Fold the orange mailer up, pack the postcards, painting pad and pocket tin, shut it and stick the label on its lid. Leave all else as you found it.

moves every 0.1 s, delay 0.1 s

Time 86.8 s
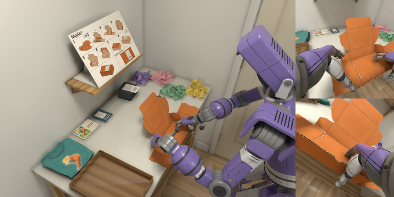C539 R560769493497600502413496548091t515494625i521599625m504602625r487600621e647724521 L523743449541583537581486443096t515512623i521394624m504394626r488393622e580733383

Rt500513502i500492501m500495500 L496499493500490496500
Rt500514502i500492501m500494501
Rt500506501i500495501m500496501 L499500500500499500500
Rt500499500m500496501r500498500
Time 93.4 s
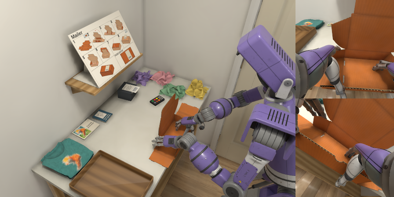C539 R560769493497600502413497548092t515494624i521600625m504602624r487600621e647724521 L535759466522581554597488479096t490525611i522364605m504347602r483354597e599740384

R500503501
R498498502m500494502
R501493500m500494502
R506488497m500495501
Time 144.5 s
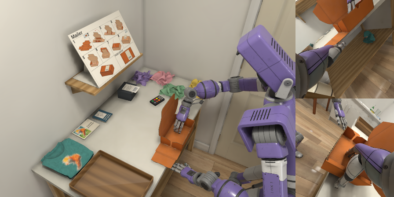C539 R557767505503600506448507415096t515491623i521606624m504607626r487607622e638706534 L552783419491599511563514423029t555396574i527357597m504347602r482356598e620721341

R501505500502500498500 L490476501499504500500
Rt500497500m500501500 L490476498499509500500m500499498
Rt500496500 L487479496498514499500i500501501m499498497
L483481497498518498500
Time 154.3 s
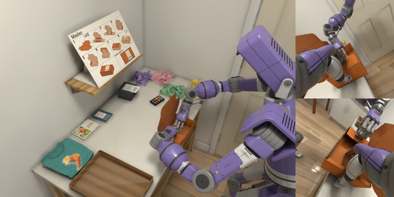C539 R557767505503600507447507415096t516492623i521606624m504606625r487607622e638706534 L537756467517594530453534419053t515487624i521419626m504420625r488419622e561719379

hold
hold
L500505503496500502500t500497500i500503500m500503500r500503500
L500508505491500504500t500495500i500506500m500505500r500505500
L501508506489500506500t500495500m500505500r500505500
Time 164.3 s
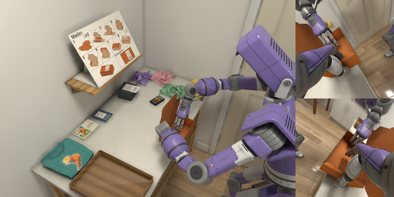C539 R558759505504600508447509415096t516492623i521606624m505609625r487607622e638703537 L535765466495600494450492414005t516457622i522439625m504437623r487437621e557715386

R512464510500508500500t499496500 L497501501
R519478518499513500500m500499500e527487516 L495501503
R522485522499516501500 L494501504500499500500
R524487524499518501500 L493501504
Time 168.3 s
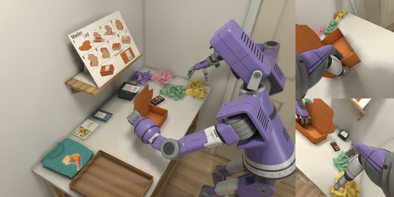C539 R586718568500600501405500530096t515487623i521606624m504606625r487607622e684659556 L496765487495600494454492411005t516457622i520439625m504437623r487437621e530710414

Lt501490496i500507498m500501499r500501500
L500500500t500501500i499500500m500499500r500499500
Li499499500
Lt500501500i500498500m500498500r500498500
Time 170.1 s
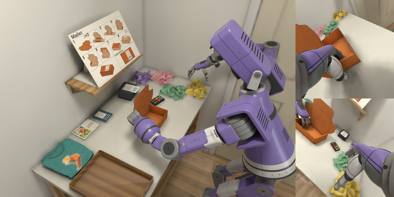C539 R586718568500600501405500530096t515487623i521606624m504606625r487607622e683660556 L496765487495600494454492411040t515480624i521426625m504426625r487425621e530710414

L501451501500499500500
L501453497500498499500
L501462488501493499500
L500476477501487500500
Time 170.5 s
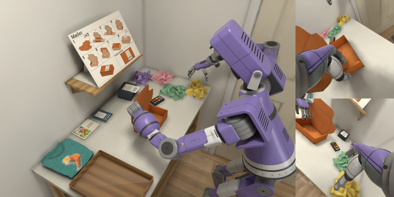C539 R586718568500600501405500530096t515487623i521606624m504606625r487607622e683659556 L497747487495600494455492411040t515480624i521426625m504426625r487425621e526706411

L500484470501484500500
L500486468501482500500
L500487467501482499500
L500487467501482499500
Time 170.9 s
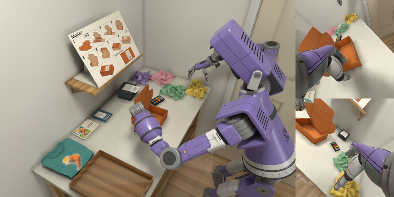C539 R586718568500600501405500530096t515487623i521606624m504606625r487607622e683659556 L497739476496600495476494403040t515480624i521426625m504426625r487425621e527706396

L500487467501481499500
L500487467501482500500
L499487467501482500500
L500487468501482500500
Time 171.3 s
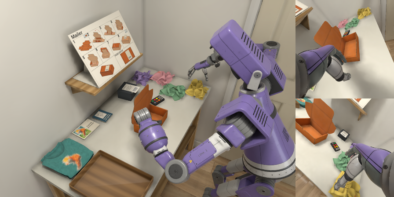C539 R586718568500600501405500530096t515487623i521606624m504606625r487607622e684659556 L497733462498600496503496400040t515480624i521426625m504426625r487425621e531704379

L500487468501482499500
L500487467501482499500
L499487466501482500500
L500487467501482500500e516471463
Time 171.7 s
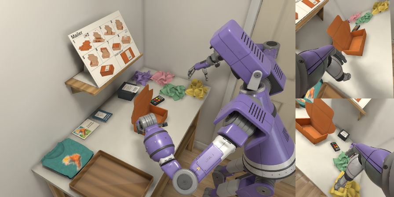C539 R586718568500600501405500530096t515487623i521606624m504606625r487607622e684659556 L497727449499600497529497404040t515480624i521426625m504426625r487425621e537699364

L500487466501482500500e517465463
L500487466501481500500e518462466
L500487468501482499500e520477474
L500486470501483500500e522501484
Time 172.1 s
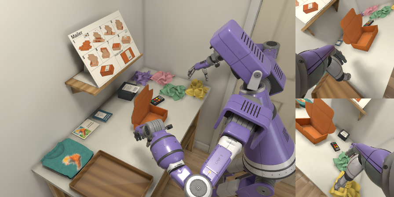C539 R586718568500600501405500530096t515487623i521606624m504606625r487607622e683660556 L497722434499600499554499416040t515480624i521426625m504426625r487425621e544685349

L500491476501487500500e518511492
L500497488
hold
hold
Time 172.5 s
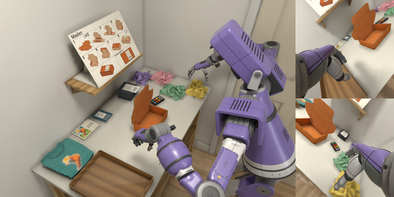C539 R586718568500600501405500530096t515487623i521606624m504606625r487607622e683659556 L497718425500600501568501426040t515480624i521426625m504426625r487425621e551686345

hold
hold
hold
L501500499
hold
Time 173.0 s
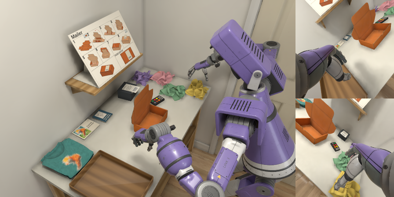C539 R586718568500600501405500530096t515487623i521606624m504606625r487607622e683659556 L497718425500600500568500426040t515480624i521426625m504426625r487425621e551686345

hold
hold
L507509486502501502500
L514518472504502503500
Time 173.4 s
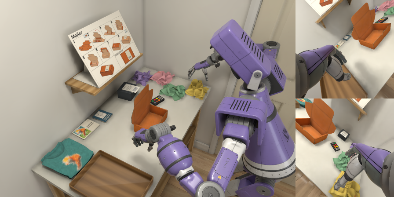C539 R586718568500600501405500530096t515487623i521606624m504606625r487607622e683659556 L497718425500600500568501426040t515480624i521426625m504426625r487425621e551687345

L518524462505501504500
L517523462505502505500
L517523464505502505500
L517523464505502504500
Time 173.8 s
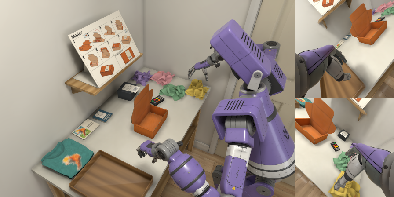C539 R586718568500600501405500530096t515487623i521606624m504606625r487607622e684659556 L503726412494600508565510425040t515480624i521426625m504426625r487425621e573705343

L517523463505502504500
L516521466504501504500
L510513479502501503500
L503505493
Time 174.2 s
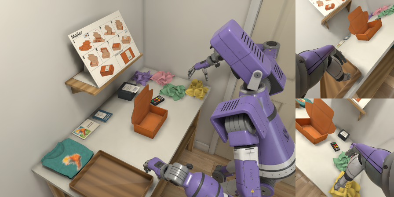C539 R586718568500600501405500530096t515487623i521606624m504606625r487607622e683659556 L510735397487598515562520424040t515480624i521426625m504426625r487425621e596711346

L500501500500500500500
hold
L500500500
B500500499
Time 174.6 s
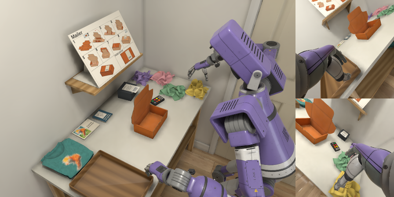C539 R586718568500600501405500530096t515487623i521606624m504606625r487607622e683659556 L511737395486598516562521424040t515480624i521426625m504426625r487425621e598712346

B503503492
B509509478
B517515462
B524520448
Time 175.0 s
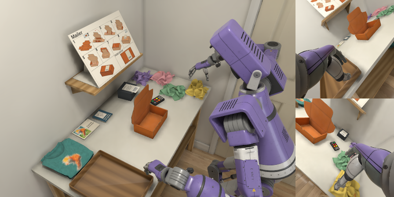C539 R588718569500600501405500533096t515487623i521606624m504606625r487607622e685659554 L508736398486598516560521423040t515480624i521426625m504426625r487425621e594712346

B529524438
B533527431
B535528426
B534528426
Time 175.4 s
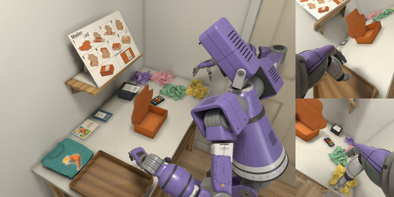C539 R596718573500600501412500548096t515487623i521606624m504606625r487607622e688659542 L487736418490598518546521414040t515480624i521426625m504426625r487425621e563712353

B531525432
B527522441
B523519450
B515513465
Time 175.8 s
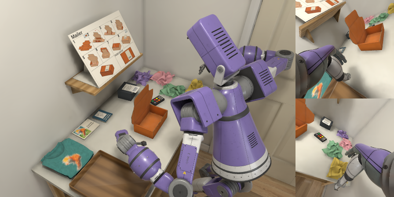C539 R606718576501600501424500565096t515487623i521606624m504606625r487607622e690659526 L468737446494598520527521406040t515480624i521426625m504426625r487425621e530712367

B508507481
hold
hold
hold
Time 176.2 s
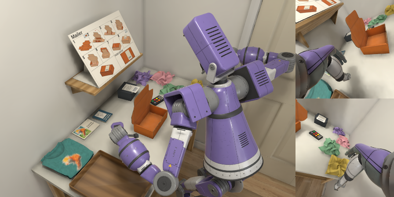C539 R609718576501600500429500570096t515487623i521606624m504606625r487607622e691659521 L463737457495598520521521404040t515480624i521426625m504426625r487425621e519712373

hold
hold
hold
hold
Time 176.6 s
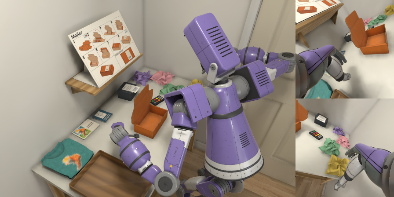C539 R610718576501600500429500570096t515487623i521606624m504606625r487607622e691659521 L464737456495598520521521405040t515480624i521426625m504426625r487425621e520712373

Lt500502500i500497500m500499500
Lt500515501i500482499m500490500r500496501
Lt500534497i500468495m500474498r500485500
Lt500546487i500455485m500457490r500464494
Lt499537484m500460486r500455486
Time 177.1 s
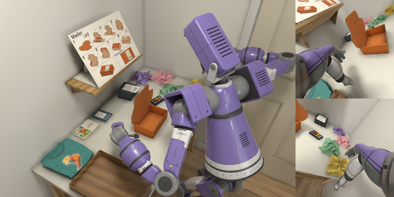C539 R609718576501600500429500570096t515487623i521606624m504606625r487607622e691659521 L464737456495598520521521405087t515505624i521400622m504407624r487415622e519712373

Lt499522486i500479488m500476489r501467487
Lt500509492i500491494m500487492
Lt501504496m500493496r500491494
Lm500496497
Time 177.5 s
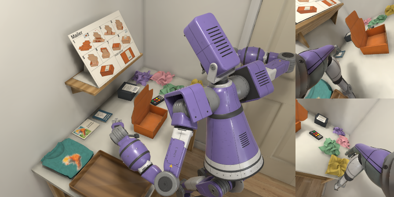C539 R609718576501600500429500570096t515487623i521606624m504606625r487607622e691659521 L464737456495598520521521405096t515535608i521371608m504372610r488374608e519712373

L495501505499496499500t500495505i500505505m500504504r500502502
L485502514498490498500t500495503i500503502m500503501
L477503521497485498500t500499501i500502502m500502502r500501501
L474503523496483498500t500498502i500503502m500501501r500501501
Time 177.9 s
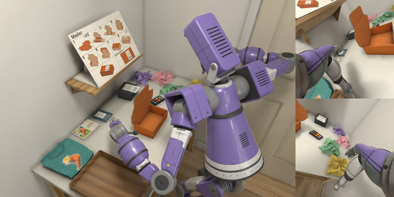C539 R610718576501600501429500570096t515487623i521606624m504606625r487607622e691659521 L460737460495598518530519406096t515532610i521374610m504374611r488374609e516712374

L474503523496482498500t500492505i500507504m500504502
L475503523497482498500t500500501i500502502m500502502
L475504522497483498500t500498501i500501501m500501501r500501501
L475504522497483498500t500492504i500505502m500503501
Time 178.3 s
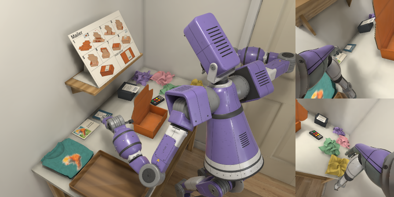C539 R610718576501600501429500570096t515487623i521606624m504606625r487607622e691659521 L449739470495599511554512416096t515529613i521378613m504376613r488375609e505713383

L475503523496483498500t500501499i500499499m501500500e476505531
L475503523496483498500t500504498m500499500e477504534
L474504523497483498500e478502534
L474506522497484498500
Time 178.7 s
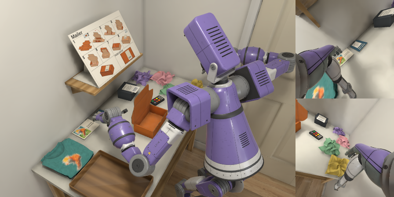C539 R609718576501600501429500570096t515487623i521606624m504606625r487607622e691659521 L439740479497600505573505432096t515529613i521377613m504376614r488375610e494715395

L475509521497486499500
L474513520498490499500
L473519519499493500500
L473523518500496500500
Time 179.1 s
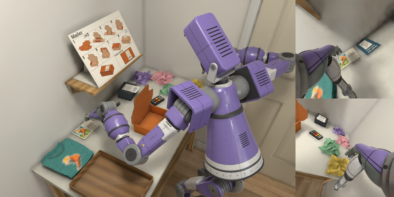C539 R610718576501600501429500570096t515487623i521606624m504606625r487607622e691659521 L427745487499600501584501446096t515531612i521377612m504376614r488375610e487715410

L473526517500498500500
L472528516
L479523513
L490512506
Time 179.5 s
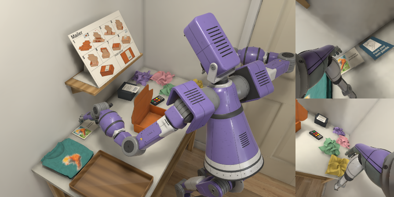C539 R609718576501600501429500570096t515487623i521606624m504606625r487607622e691659521 L416755494500600500586500449096t515531612i521377612m504376614r488375610e484715422

hold
hold
hold
L493510505
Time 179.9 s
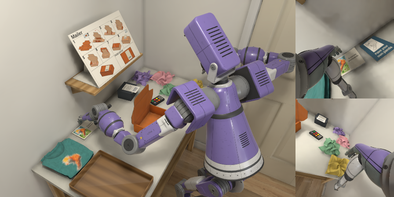C539 R610718576501600501429500570096t515487623i521606624m504606625r487607622e691659521 L415757495499600500586501449096t515531612i521377612m504376614r488375610e484716425

L485518509
L482521511
L483520510
L488517506
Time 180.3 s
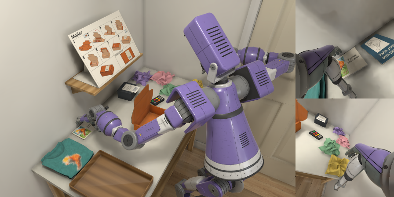C539 R609718576501600501429500570096t515487623i521606624m504606625r487607622e691659521 L409764499500600500586500449096t515531612i521377612m504376614r488375610e483715431

L495514503
L498513501
L499511500
L503507499
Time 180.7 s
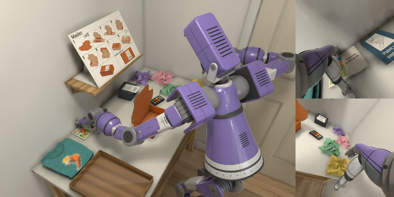C539 R610718576501600501429500570096t515487623i521606624m504606625r487607622e691659521 L407770500500600500586501449096t515531612i521377612m504376614r488375610e483714437

L506503497
L508502495
L508501494
L509501495m501502501
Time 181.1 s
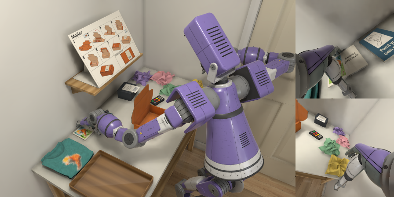C539 R610718576501600500429500570096t515487623i521606624m504606625r487607622e691659521 L409771498499600501586501449096t515531612i521376612m504374613r488375610e484716435

L508500496
L504492497
L499483500i500501501
L495476503
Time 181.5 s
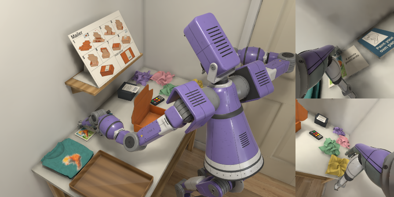C539 R609718576501600500429500570096t515487623i521606624m504606625r487607622e691659521 L411769497499600501586501449096t515531612i521376612m504376614r488375610e485717431

L493476505
L495485503m499499500
hold
hold
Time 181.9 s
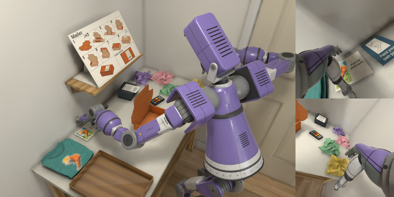C539 R610718576501600500429500570096t515487623i521606624m504606625r487607622e691659521 L409761498499600500586501449096t515531612i521377613m504376614r488375610e483714432

L499501501t500497502i500503503m500504503r500503502
L499502501t500492505i500506504m500506504r500508506
L499503501t500489506i500507504m500506504r500505504
L499503501500501500500t500492505i500507505m500506504r500505504
L499503501i500504503m500505503r500504503
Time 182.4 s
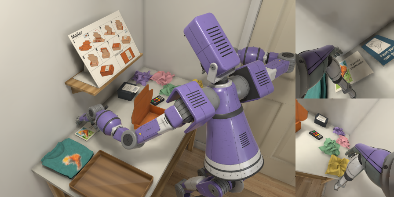C539 R609718576501600500429500570096t515487623i521606624m504606625r487607622e691659521 L409762498499600500586501449096t515524616i521382616m504381618r488381614e482714432

L499503501t500503498i500503502
L499503501t500502498m500502501
L499504501t500499500
L499508501t500496502i500504502m500502501
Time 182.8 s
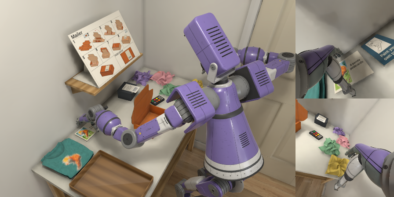C539 R609718576501600501429500570096t515487623i521606624m504606625r487607622e691659521 L408763499500600500585501448096t515522617i521386620m504386621r488385617e482714433

L499511501t500502499i501500500m500500501
L499514500t500499500i500501500
L499514500t500500501i500498499
L500510500t502499501
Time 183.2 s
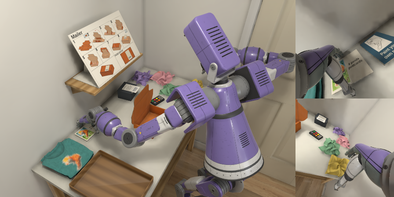C539 R609718576501600500429500570096t515487623i521606624m504606625r487607622e691659521 L408767499500600500585501448096t515521618i521388620m504386622r488385617e483715435

Lt501500500m500500499
Lt499500500
Lt499500500
Lt499498502i500503502m500503502r500504502
L500501500t500492504i500508504m500508504r500509504
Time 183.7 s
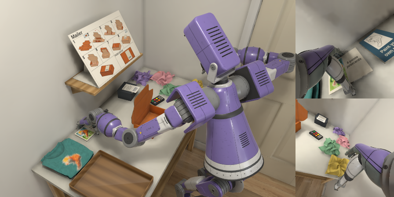C539 R610718576501600501429500570096t515487623i521606624m504606625r487607622e691659521 L408770499499600500585501448096t515520619i521387620m504386621r488385617e483715435

Lt500487505i500512505m500512504r500513504
Lt500487504i500512504m500513503r500511502
Lt500493502i500505501m500512502
Lt500502499i500496498m500510501r500500501
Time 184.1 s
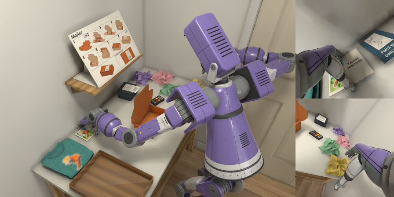C539 R610718576501600501429500570096t515487623i521606624m504606625r487607622e691659521 L408769499499600501585502448096t515513623i521396624m504393624r488396621e483715435

Lt500491502i500509502m500499500r500503501
Lt500479504i500517504m500500501r500504501
Lt500469504i499521504m500504501
Lm500505501r500505501
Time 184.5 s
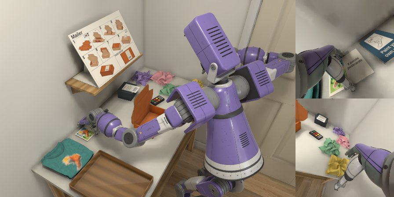C539 R610718576501600500429500570096t515487623i521606624m504606625r487607622e691659521 L408769499498600501585502448096t515512623i521397624m504395624r488397622e483715435

L500504500t500465504i499526501m500512501
hold
L501505499i500524501m500510501
hold
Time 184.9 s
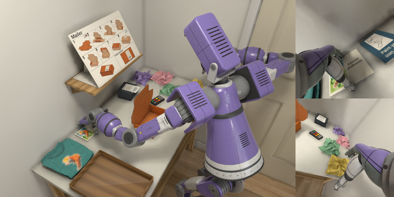C539 R610718576501600500429500570096t515487623i521606624m504606625r487607622e691659521 L407769499499600501585502448096t515512623i521399624m504398625r488398622e483715435

hold
L506492496502500503500
L511479493504500507500
L512468492507500512500
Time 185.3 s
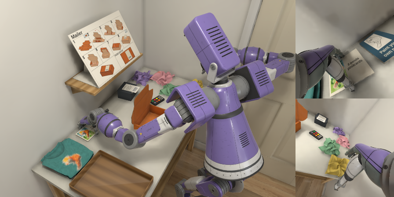C539 R609718576501600500429500570096t515487623i521606624m504606625r487607622e691659521 L409767499496600502585505448096t515512623i521399624m504398625r488398622e484716433

L513465492509500515500
L515466491510501516500
L518467489510501516500m500507501
L526471484510500515500
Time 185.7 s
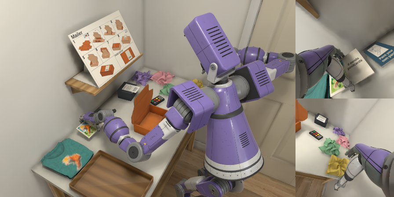C539 R609718576501600500429500570096t515487623i521606624m504606625r487607622e691659521 L414753495475596515581529450096t515512623i521399624m504398625r488398622e490720418

L534475480508500513500
L540478475506500510500
L539479476503500505500
L533481479499500497500
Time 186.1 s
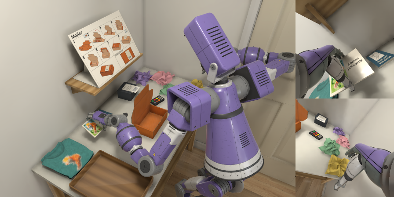C539 R610718576501600500429500570096t515487623i521606624m504606625r487607622e691659521 L428742487460588525575548454096t515512623i521399624m504398625r488398622e503726403

L525482485494500490500
L521481489491500485500
L521479492490500484500
L521474502492499487500
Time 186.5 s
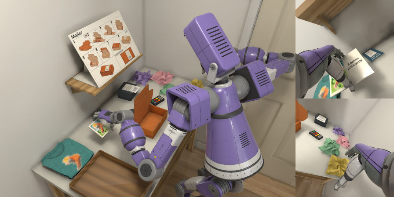C539 R609718576501600500429500570096t515487623i521606624m504606625r487607622e691659521 L439734480472595517581533451096t515512623i521399624m504398625r488398622e504722395

L520469512494499491500
L520463523496498494500
L521459530497498495500
L520459532498498497500
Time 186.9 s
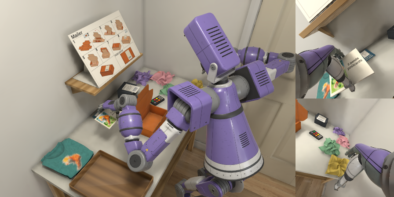C539 R609718576501600501429500570096t515487623i521606624m504606625r487607622e691659521 L449721486484598510585519451096t515512623i521399624m504398625r488398622e491717403

L521460532498498498500t502464504
L525464532499498498500e476483554
L530470531e479477547
L535480528e476464530
